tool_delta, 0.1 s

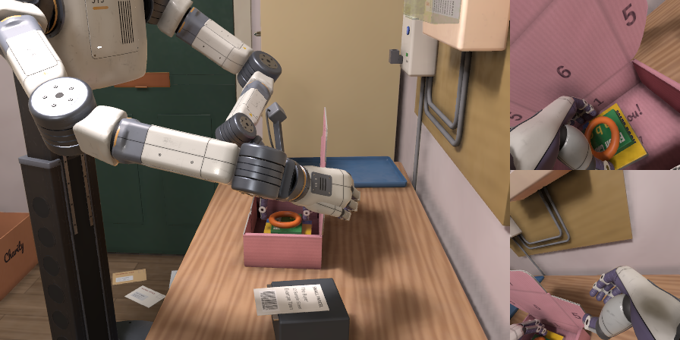R 121 355 867, 8 57 82, 99 1 -10, 30, tips 15 25 124, 21 69 125, 4 70 125, -13 70 121, -27 72 109. L 59 504 1105, 3 100 0, -99 3 11, 81, tips 15 1 124, 21 -95 125, 4 -95 125, -13 -95 122, -27 -94 108. Base. Camera 1331, -1 34 94, 100 2 0

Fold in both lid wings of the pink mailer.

R500500500500500500501t500500500i500500500m500499500r500501500l500500500 L500499477500500500499t500500500i500500500m500500500r500500500l500498499 B500500500
